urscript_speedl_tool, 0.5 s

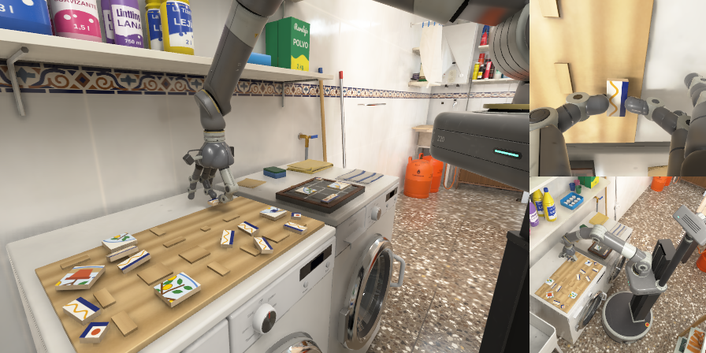R -145 277 758, -2 100 2, -73 -2 68, 19, tips 0 -23 158, 30 96 176, 0 19 160, -30 96 176. Base. Camera 324, 0 27 96, 100 1 0

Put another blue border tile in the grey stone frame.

speedl(in_tool([-0.118, -0.020, -0.043, 0.00, 0.00, 0.00]), a=5)
rq_move(248)
set_thumb([0.000, 0.000, 0.000])
set_index([0.000, 0.000, 0.000])
set_middle([0.000, 0.000, 0.000])
set_ring([0.000, 0.000, 0.000])
set_base([0.000, 0.000, 0.000])
